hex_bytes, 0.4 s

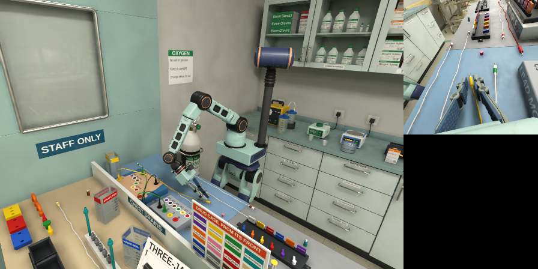R 42 734 989, 69 64 -32, -42 0 -91, 18. Base. Camera 1621, 1 36 93, 100 -3 0

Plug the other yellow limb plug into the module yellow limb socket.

7687F18767F6800808DEC800800800
